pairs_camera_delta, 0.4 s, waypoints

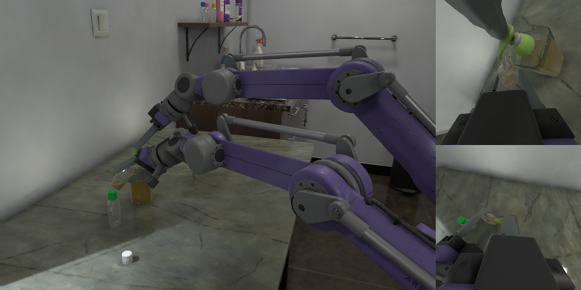R -228 -1 1026, -67 63 39, 23 -33 92, 0. L -263 83 997, -76 34 55, 64 54 55, 42. Camera 524, 1 -94 -33

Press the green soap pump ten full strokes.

R: position x=-1 y=-6 z=-1 rotation rx=-0.3 ry=+0.2 rz=-0.9 grip=+1 | L: position x=-1 y=+0 z=+1 rotation rx=-0.1 ry=+0.0 rz=+0.0 grip=-6
